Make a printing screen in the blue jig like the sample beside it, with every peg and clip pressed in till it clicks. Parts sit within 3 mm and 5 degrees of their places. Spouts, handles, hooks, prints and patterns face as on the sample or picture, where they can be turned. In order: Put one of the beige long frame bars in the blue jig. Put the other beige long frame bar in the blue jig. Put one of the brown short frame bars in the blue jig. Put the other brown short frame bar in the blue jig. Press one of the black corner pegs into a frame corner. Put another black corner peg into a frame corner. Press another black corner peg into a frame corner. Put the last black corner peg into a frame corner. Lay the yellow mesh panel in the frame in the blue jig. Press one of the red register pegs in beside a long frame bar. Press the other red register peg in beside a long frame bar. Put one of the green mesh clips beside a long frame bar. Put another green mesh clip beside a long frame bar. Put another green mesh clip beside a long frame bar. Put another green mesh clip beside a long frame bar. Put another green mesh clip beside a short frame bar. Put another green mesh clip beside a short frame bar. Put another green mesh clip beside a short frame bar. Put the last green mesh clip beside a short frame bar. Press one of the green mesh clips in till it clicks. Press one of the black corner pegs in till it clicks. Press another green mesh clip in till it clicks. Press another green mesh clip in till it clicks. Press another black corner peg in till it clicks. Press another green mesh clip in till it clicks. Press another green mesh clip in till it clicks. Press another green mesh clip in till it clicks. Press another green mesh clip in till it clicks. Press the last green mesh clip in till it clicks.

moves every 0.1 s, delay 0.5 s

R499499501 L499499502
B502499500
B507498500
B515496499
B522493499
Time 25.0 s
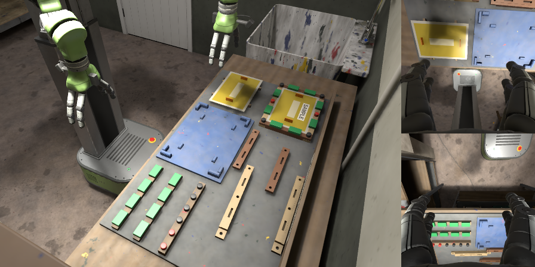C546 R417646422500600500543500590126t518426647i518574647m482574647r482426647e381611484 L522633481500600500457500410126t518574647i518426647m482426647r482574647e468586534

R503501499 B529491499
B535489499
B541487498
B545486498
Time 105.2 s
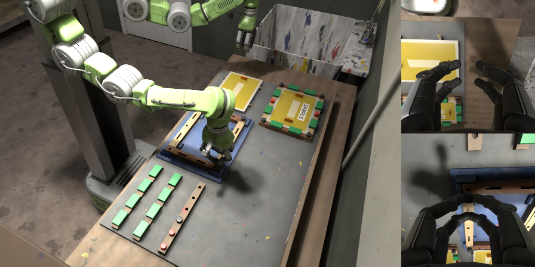C546 R516680401506599512411500545010t519489644i518514645m482505644r482497645e443629427 L551663543500600500545500589024t518520646i518480647m482480647r482520647e479628539

R497513501
R496515501
R495518501
R494518501
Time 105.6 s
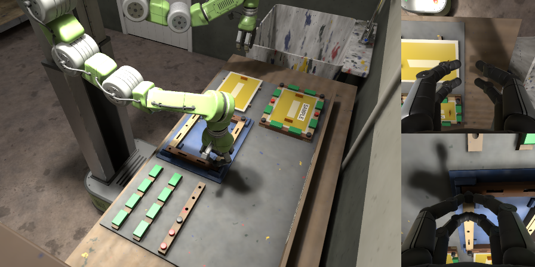C546 R515683401506599512411500545010t519489644i518514645m482505644r482497645e443630427 L551663543500600500545500589024t518520646i518480647m482480647r482520647e479628539

R494517501
R496512501t500540470i500449456m500451449
R498507500
R499503499
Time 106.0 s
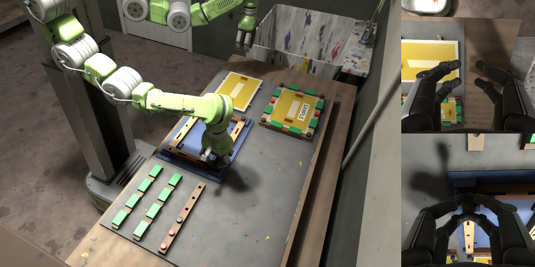C546 R515685401507599512411501545010t519489644i518515645m482505644r482497645e442631428 L550663544500600500545500589024t518520646i518480647m482480647r482520647e479628539

R499499499
hold
Ri500448454
R498499500
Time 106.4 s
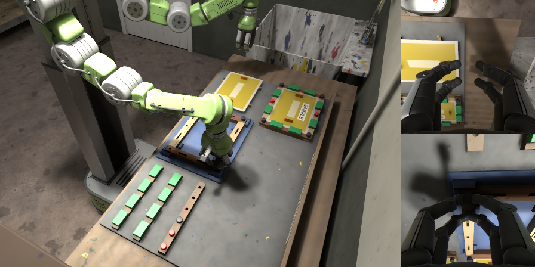C546 R515686402507599511411501545010t519487644i518512643m482505644r482497645e442632428 L550663544500600500545500589024t518520646i518480647m482480647r482520647e479628539

hold
Rt500533480i500457469m500458465r500542463
Rt500512495i500482493m500483491r500518491
R499498500t500499500i500499500m500500501r500500501
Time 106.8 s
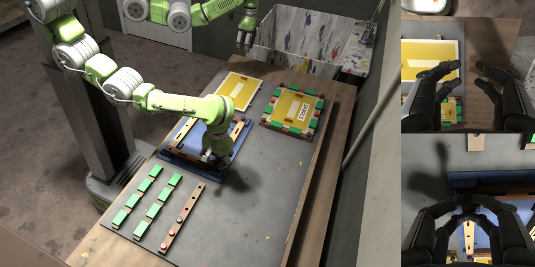C546 R515686401506599512411500545010t519487644i518513643m482505644r482497645e442631427 L551663543500600500545500589024t518520646i518480647m482480647r482520647e479628539

Rt500499500i500501500m500501500r500499500
Rt500499499i500501499m500501499r500499499
Rt500499500i500501500m500501499r500499499
Rt500495500i500505501m500506500r500494500
R499498500t500491501i500509502m500512501r500486501
R499495499t500493501i500511502m500512501r500486501
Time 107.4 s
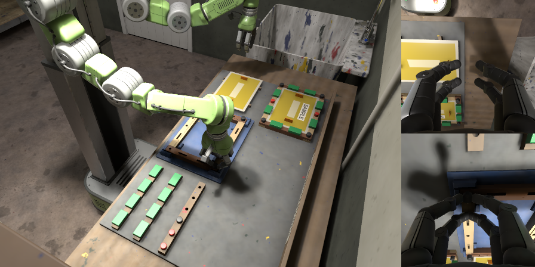C546 R515686401506599512411500545012t519485645i518514645m482507645r482496646e442631427 L551663543500600500545500589024t518520646i518480647m482480647r482520647e479628539

R497490497t500497501i500506501m500509501r500489501
R495486493t499501501i500501501
R489486484i500497500
R483489473
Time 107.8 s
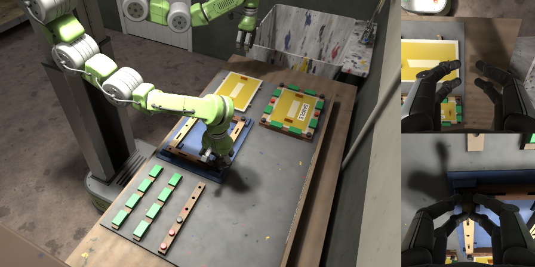C546 R515686401506599512411500545017t519483645i518516644m482509645r482493645e442631427 L551663543500600500545500589024t518520646i518480647m482480647r482520647e479628539

R477494463t500501500m500501500
R474498457
R473500454
R473500454
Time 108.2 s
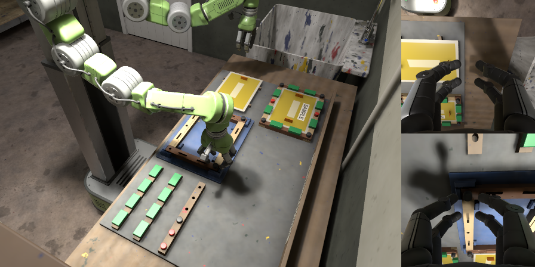C546 R515682400506599512411500545033t519476646i518525646m482521646r482479647e442630427 L551663543500600500545500589024t518520646i518480647m482480647r482520647e479628539

R473499455
R473499456
R475502460
R479506466
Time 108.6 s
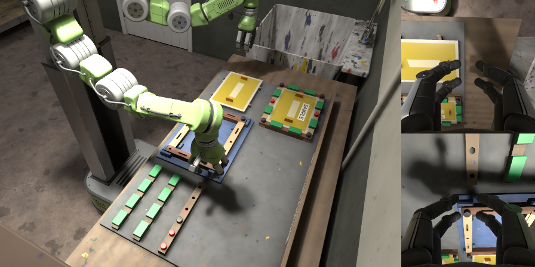C546 R508679388506599513411500545029t518477647i518522646m482522646r482478647e439628421 L551663543500600500545500589024t518520646i518480647m482480647r482520647e479628539

R486511477
R492514488
R496513496
R499509499
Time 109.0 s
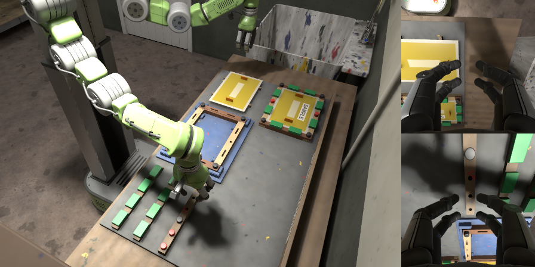C546 R495679366506599513411500545029t518478647i518522646m482522646r482478647e436625411 L551663543500600500545500589024t518520646i518480647m482480647r482520647e479628539

R500504501
hold
hold
hold
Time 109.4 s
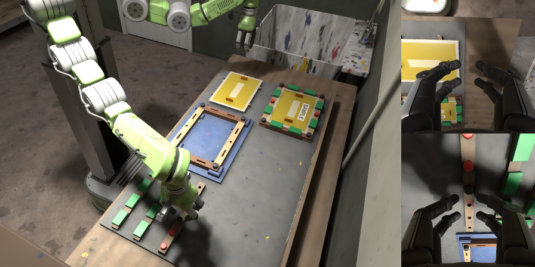C546 R489684355506599513411500545029t518478647i518522646m482522646r482478647e435624406 L550663543500600500545500589024t518520646i518480647m482480647r482520647e479628539

R498503500t500505500i500495500m500496500r500505500
R497506500
R497504501t500505500m500496500r500505500
R498501501t500505500i500495500m500496500r500505500
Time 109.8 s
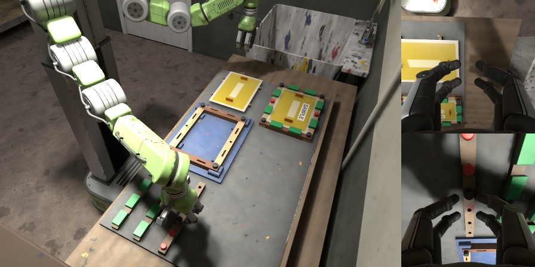C546 R489687354506599513411500545029t518478647i518522646m482522646r482478647e435625406 L551663543500600500545500589024t518520646i518480647m482480647r482520647e479628539

Rt500505500m500496500r500505500
Rt500505500i500495500m500496500r500505500
Rt500500499i500501500m500496500r500505500
Rm500496501r500505500
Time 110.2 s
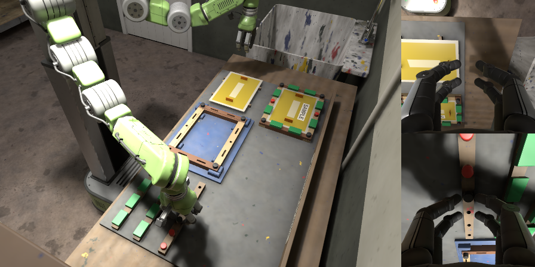C546 R488688354506599513411500545020t518482647i518518646m482519646r482482647e434626406 L551663543500600500545500589024t518520646i518480647m482480647r482520647e479628539

Rt500499499i500500499m500496500r500505499
Rm500495500r500506500
Rm500494500r500505500
Rm500495500
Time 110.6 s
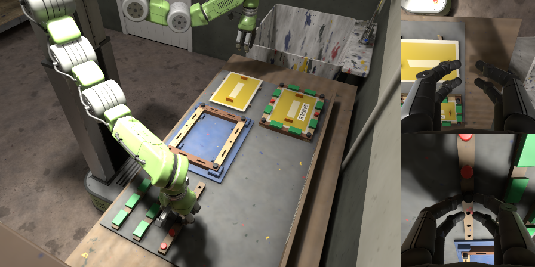C546 R488688354506599512411500545015t518486647i518516647m482515646r482487647e434626406 L550663543500600500545500589024t518520646i518480647m482480647r482520647e479628539

Rm500495500
Rt500517493i500475489m500476486r500525486
Rt500533480i500455469m500456464r500544463
R499498501t500542467i500446449m500449442r500552440
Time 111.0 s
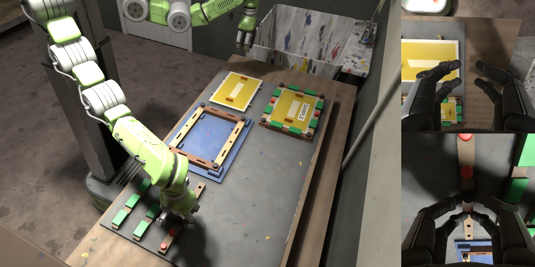C546 R488689354506599513411500545017t518484646i518517646m482510647r482493647e434626406 L551663543500600500545500589024t518520646i518480647m482480647r482520647e479628539

R499495501t500541468i500447451m500450445r500551442
R499490500i500447451m500450445r500551443
R499483501t500539470m500450446
R499477503t500539471
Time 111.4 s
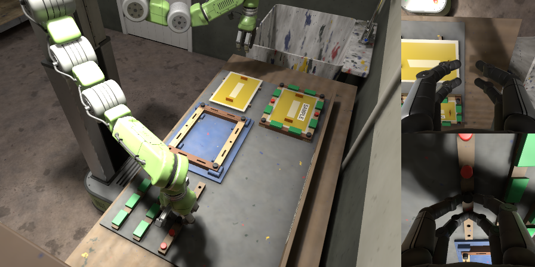C546 R488688354506599512411500545012t518486646i518514646m482506646r482496647e434626406 L550663543500600500545500589024t518520646i518480647m482480647r482520647e479628539

R497477511
R496481521
R494489534
R492495544
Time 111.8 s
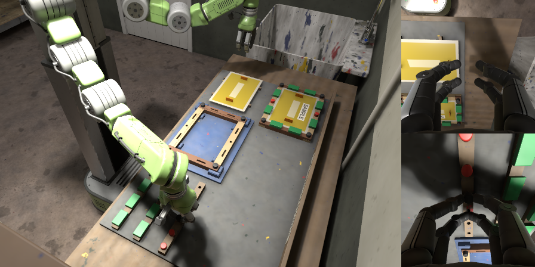C546 R488686354506599512411500545010t518488644i518514645m482505645r482496645e434626406 L551663543500600500545500589024t518520646i518480647m482480647r482520647e479628539

R490498551
R490499553
R491500552
R491501552
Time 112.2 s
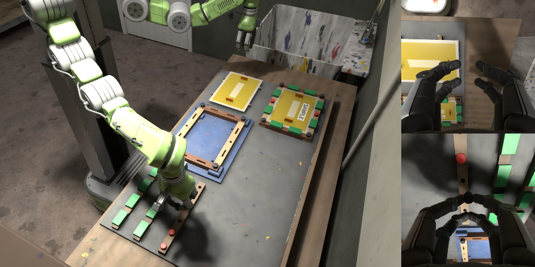C546 R487678359506599512411500545010t518488644i518514645m482505645r482496645e433625409 L551663543500600500545500589024t518520646i518480647m482480647r482520647e479628539

R491501552
R491501552
R490501552
R490502550
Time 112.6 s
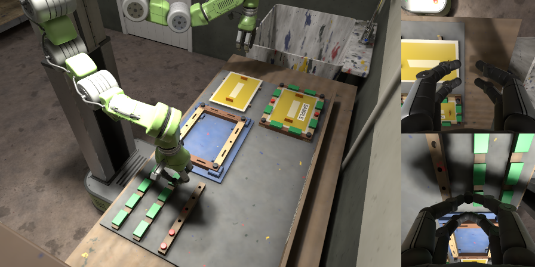C546 R483676382507599512411501545010t518488644i518514645m482505645r482496645e425631424 L550663543500600500545500589024t518520646i518480647m482480647r482520647e479628539

R492503542t501539471i500446449
R494506532
R497507519
R498507508
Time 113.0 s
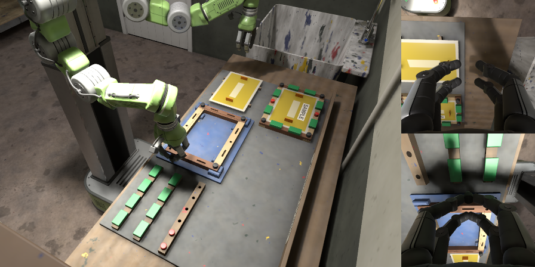C546 R480676404506599511411501545010t518488644i518514645m482505645r482496645e415635437 L551663543500600500545500589024t518520646i518480647m482480647r482520647e479628539

hold
hold
hold
R498503500
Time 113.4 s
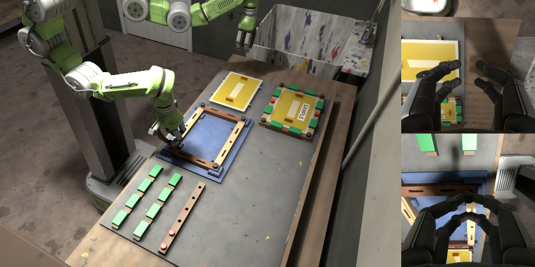C546 R477678419506599512411500545010t519488644i518514645m482505645r482496645e407637445 L550663543500600500545500589024t518520646i518480647m482480647r482520647e479628539

R498506500
R498506499
R499505499
R499508500
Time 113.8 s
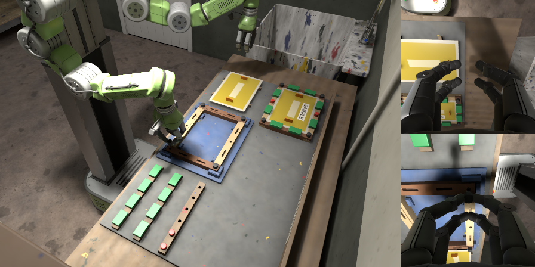C546 R477679421506599512411500545010t519488644i518514645m482505645r482496645e406639445 L551663543500600500545500589024t518520646i518480647m482480647r482520647e479628539

R499510500
R498511500
R496514501
R496515501
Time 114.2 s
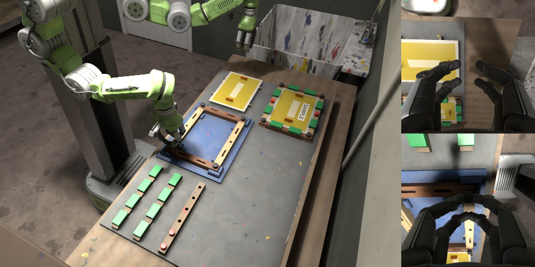C546 R477682421506599512411500545010t519488644i518514645m482505645r482496645e406639445 L551663543500600500545500589024t518520646i518480647m482480647r482520647e479628539

R495518501
R495519501t499539470i500447451
R494518501t499539471i500447454
R495514501
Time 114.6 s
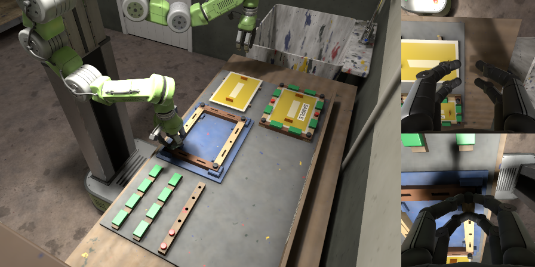C546 R477685421506599512411500545010t519488644i518514645m482505645r482496645e405641446 L550663544500600500545500589024t518520646i518480647m482480647r482520647e479628539

R497509500
R499504500
R499501500
R499501500
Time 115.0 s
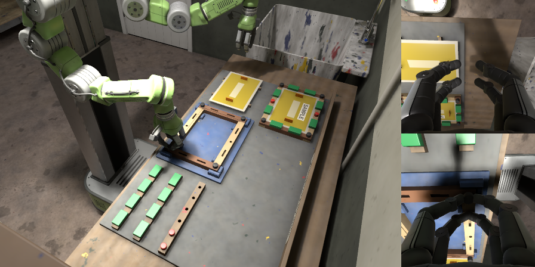C546 R477686421507599510411502545010t519488643i518514643m482505645r482496645e405642446 L550663544500600500545500589024t518520646i518480647m482480647r482520647e479628539

R499501500
hold
hold
R499500500t500532481i500455469m500457463r500544461 L500503495500500499500
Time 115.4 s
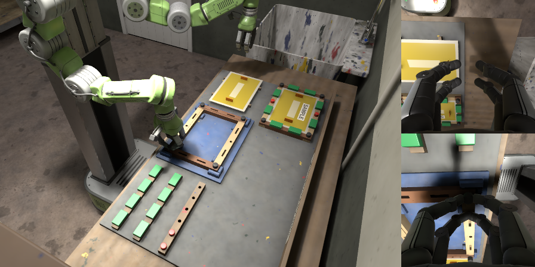C546 R477686421506599511411500545010t518488643i518514643m482505645r482496645e405642446 L551663543500600500545500589024t518520646i518480647m482480647r482520647e479628539

Rt500512495i500482493m500482491r500519490 L501509489499500498500e498507497
Rt500499500i500499500m500500501r500500501 L503517480499500497500e494509494
Ri500501500m500501500r500499500 L504524472498500496500
Rt500499499i500501500m500501499r500499499 L505529467497500496500
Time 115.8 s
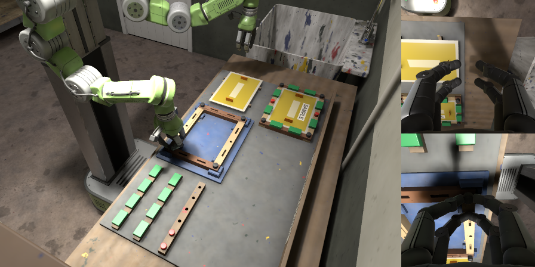C546 R477686421506599512411500545010t518488643i518514644m482505645r482496645e405642446 L551663543500600500545500589024t518520646i518480647m482480647r482520647e479628539

R499500500t500499500i500502500m500501499r500499499 L506530467497500495500
R499498500t500498500i500502500m500501499r500498499 L504528474498500496500
R499495501t500498500 L502524483499500497500
R502489504500502500500 L500516492499500498500
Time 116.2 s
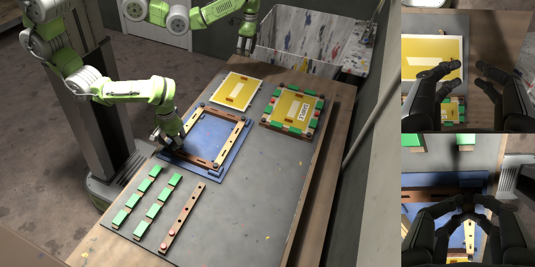C546 R477686421506599512411500545013t518486644i518515644m482507647r482495647e405642446 L552668537503600499545500589024t518520646i518480647m482480647r482520647e478630538

R506484508500506500500t500498501i500501501m500506501r500495501 L499510498
R516486518500513501500t500498502m500510501r500489501
R525491528499519502500i500501501m500510501r500489501
R532496536499524502500i500501501
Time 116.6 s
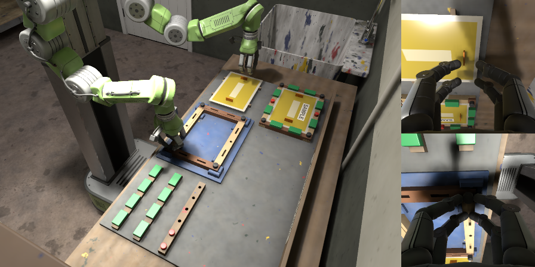C546 R477686421506599512411500545018t518484644i518517645m482508646r482493646e405642446 L554681525508600496545500589024t518520646i518480647m482480647r482520647e476639534

R535498540499527502500t500499501
R536499541500528501500 L499500500
R536499541500529500500
R535499541500529500500
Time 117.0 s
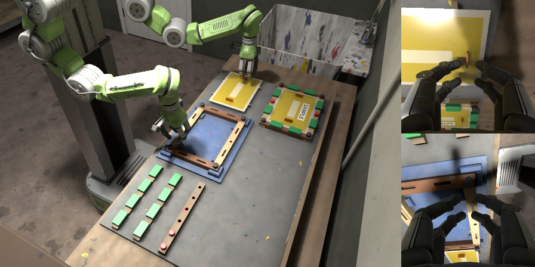C546 R480681425507599511416499554021t518482645i518519645m482513646r482488646e408640445 L555685523509599495545500589024t518520646i518480647m482480647r482520647e475642534

R535499541500529500500
R536499540499528500500
R536500540499528500500
R536499540500529499500
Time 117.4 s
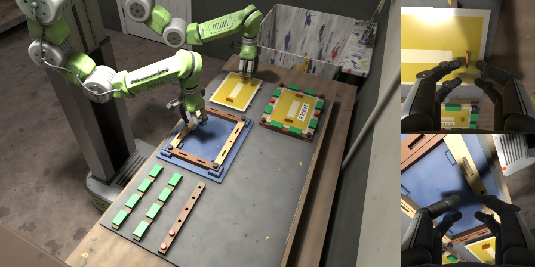C546 R497680443507600506446498584024t518480646i518520646m482519647r482480647e419642446 L555685523509599495545500589024t518520646i518480647m482480647r482520647e475642534

R536499540500529498500
R535499539500528498500
R533501537500526497500
R526505529501521497500
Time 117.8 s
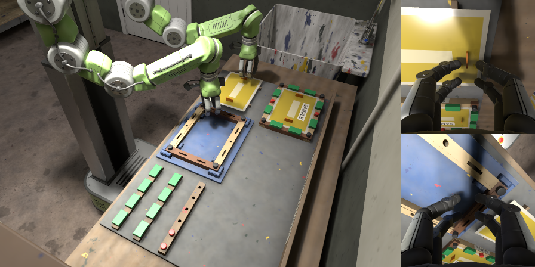C546 R513680461507600501485500599024t518480646i518520646m482520647r482480647e433642452 L555685524509599495545500589024t518520646i518480647m482480647r482520647e475642534

R518509520501515498500
R509510509501508499500
R503509502
R499505499
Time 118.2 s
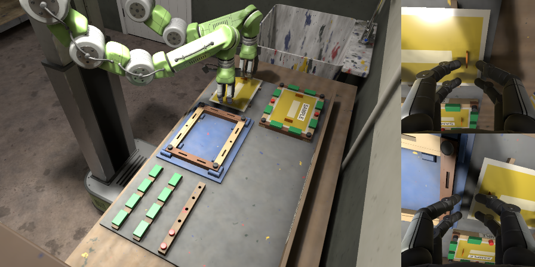C546 R527680476507600497523501597024t518480646i518520646m482520647r482480647e449636461 L555685524509599495545500589024t518520646i518480647m482480647r482520647e475642534

R498501499500500499500
hold
hold
hold
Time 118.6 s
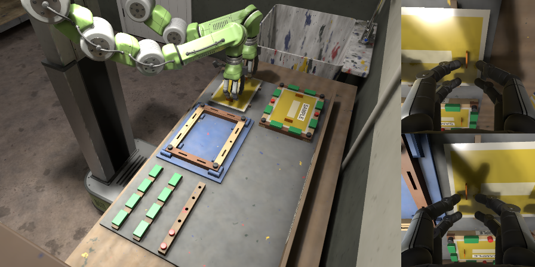C546 R536684486508600495545501589024t518480646i518520646m482520647r482480647e456630466 L555685524509599495545500589024t518520646i518480647m482480647r482520647e474642534

hold
hold
R498499498
hold
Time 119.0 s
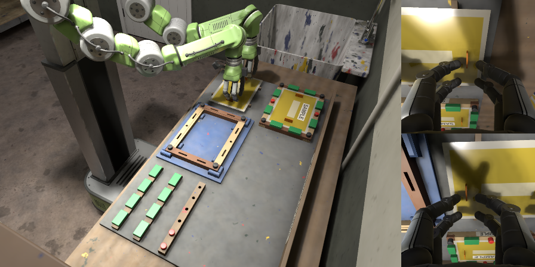C546 R536685486509599495545500589024t518480646i518520646m482520647r482480647e456630466 L555685524509599495545500589024t518520646i518480647m482480647r482520647e475642534

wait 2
R499502500t500505500i500496500m500495500r500505500 L499501500t500495500i500506500m500506500r500494500
R499505500 L499504499
R498508499t500505500i500496500m500495500r500505500 L499508498t500495500i500506500m500506500r500494500
R498509499t500505500i500496500m500495500r500506500 L499511498t500495500i500506500m500506500r500494500
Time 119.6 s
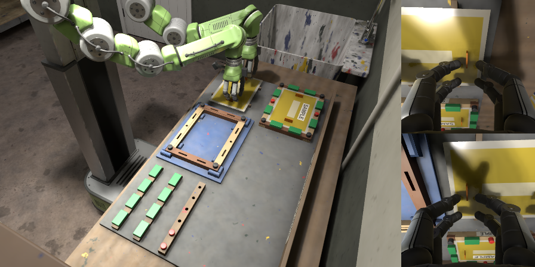C546 R535685485509599495545500589024t518480646i518520646m482520647r482480647e456630466 L555685524509599495545500589024t518520646i518480647m482480647r482520647e475642534

R498508499t500505500i500496500m500495500r500506500 L498509498t500495500i500506500m500506500r500494500
R498506499t500505500i500496500m500495500r500506500 L499505499t500495500i500506500m500506500r500494500
Rt500505500i500496500m500495500r500506500 Lt500495500i500506499m500506499r500494499
Rt500505500i500496500m500495500r500506500 L499501500t500495500i500505500m500506500r500494500
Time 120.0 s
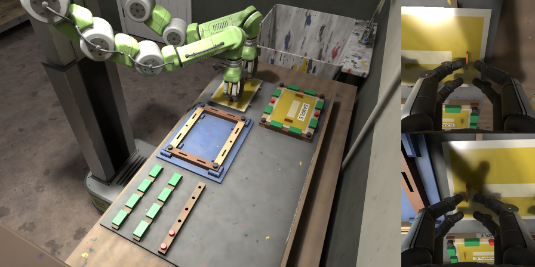C546 R535686485509599495545500589016t518484646i518517646m482516647r482484647e456631466 L555686523509599495545500589015t518516646i518484647m482484647r482516647e474642534

Rt500504500i500496500m500495500 Lt500496498i500506497m500507497r500493497
Rt500501500i500496500m500496500 Lt500489494i500518491m500517491r500483491
Rt500504498i500494498m500493497r500507497 Lt500481489i500528483m500527482r500473482
Rt500512493i500483491m500482490r500520489 Lt500480488i500529481m500529480r500471480
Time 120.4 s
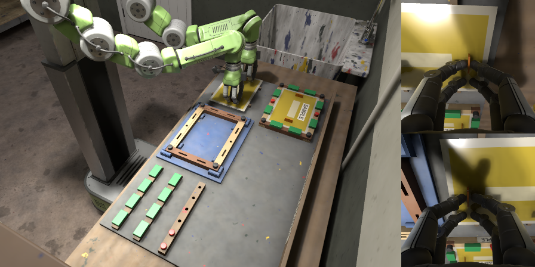C546 R535690485509599495545500589006t518490646i518512646m482510647r482491647e455631466 L555690523509599495545500589003t518510647i518491647m482491647r482509647e474643534

Rt500520489i500473484m500472482r500530481 Lt500480488i500529481m500529481r500471481
R499499500t500521488i500471482m500470480r500532479 Lt500480489i500529482
R499496500 L498497500
R499492500 L498493500
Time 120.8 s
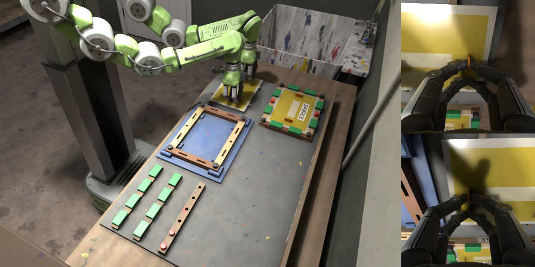C546 R535690485509599495545500589001t518493647i518510647m482507648r482494648e455631466 L555690523509599495545500589000t518508646i518494646m482495646r482505646e474643534

R499484500 L499484499
R498477498 L498477497
R494476491 L494476491
R490480482 L490480482
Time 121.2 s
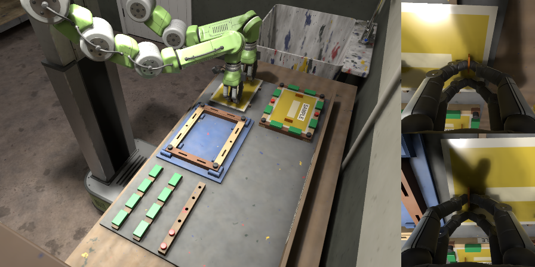C546 R535690485509599495545500589000t518495646i518508646m482505646r482495646e455632466 L555690523509600495545500589000t518507645i518494645m482495645r482505645e474643534

R485487470 L485487470
R481493460 L480493460
R477498455 L478497454
R477499453 L477498453
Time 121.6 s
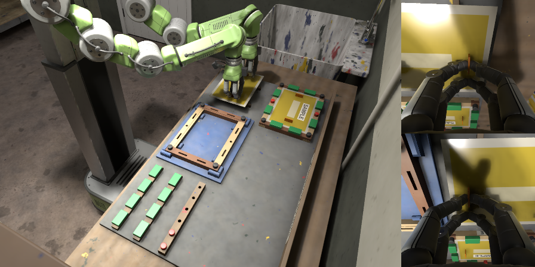C546 R535683484509599495545500589000t518495646i518508646m482505646r482496646e456631466 L555683522509599495545500589000t518507646i518494645m482495645r482505645e475642534

R477499453 L477499453
R477499453 L477499453
R477500453 L477499453
R477500453 L477499453
